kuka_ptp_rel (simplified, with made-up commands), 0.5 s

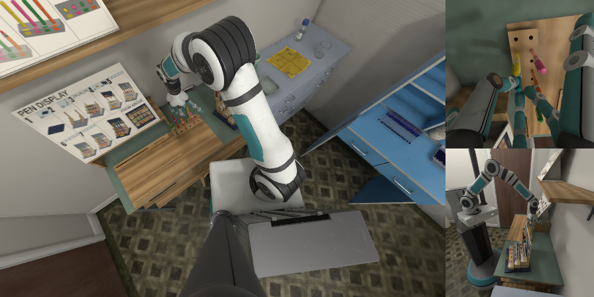R joints -36 39 94 3 48 -117, 517 352 1007, -3 3 -100, -88 48 4, 14, tips 0 -15 147, 108 -35 134, 9 12 146, -9 12 146, -113 -36 130. Torso joints 786. Base. Camera -2 183 1705, 36 -4 -93, -11 -99 0

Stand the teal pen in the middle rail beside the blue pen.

GRIP(0.0)
SET_thumb({thumb_x 0.0, thumb_y 6.2, thumb_z -1.0})
SET_index({index_x 1.8, index_y 0.1, index_z -2.0})
SET_middle({middle_x -2.6, middle_y -4.5, middle_z -0.5})
SET_ring({ring_x 2.6, ring_y -4.4, ring_z -0.4})
